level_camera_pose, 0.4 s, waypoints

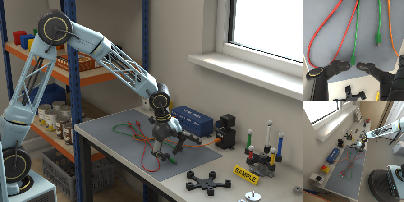R 82 913 1715, 19 97 13, 80 -23 55, 15, tips 0 -21 158, 30 125 157, 0 18 160, -30 124 157. Camera 1688, 0 37 93, 100 0 0
R521728679519597513580477555015t500500500i500500500m500500500r500500500

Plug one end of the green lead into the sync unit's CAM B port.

R519731679520597514580476555006t500503500m500495500
